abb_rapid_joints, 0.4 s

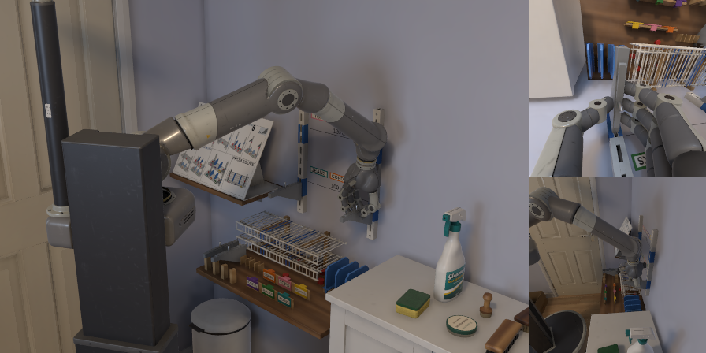R joints 56 63 19 64 -19 58 -121, 612 -477 304, 23 10 -97, 48 85 21, 8, tips 0 -17 175, 30 13 177, 0 14 177, -30 14 177. Torso joints 930. Base. Camera -1366 -697 1131, 91 25 -34, 26 -97 0
MoveAbsJ [56.2,62.8,19.2,64.1,-19.3,58.1,-120.8], vmax, fine, tool0;
g_MoveTo 7.9;
Set_thumb [0.0,-17.4,174.6];
Set_index [30.3,13.4,177.4];
Set_middle [0.0,13.8,177.2];
Set_ring [-30.3,14.0,177.3];
Set_torso [930.2];
Set_base [0.0,0.0,0.0];

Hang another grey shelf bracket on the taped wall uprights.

MoveAbsJ [56.2,63.5,19.2,64.0,-19.2,57.1,-120.6], vmax, fine, tool0;
g_MoveTo 0.0;
Set_thumb [0.0,12.1,158.9];
Set_index [30.3,-2.4,170.6];
Set_middle [0.0,-1.9,170.4];
Set_ring [-30.3,-1.6,170.5];
